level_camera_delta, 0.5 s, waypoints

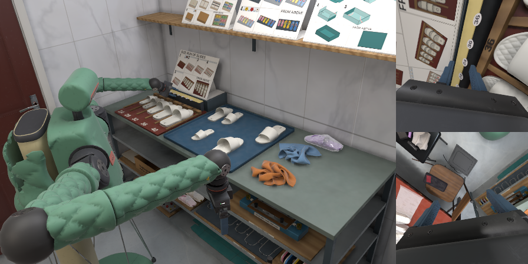R 9 767 797, 0 100 0, -23 0 97, 110. L -237 928 2264, 60 57 55, -42 82 -39, 36. Base. Camera 1043, -4 49 87, 100 8 0

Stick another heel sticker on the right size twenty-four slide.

R501500500 L513512511500500500500
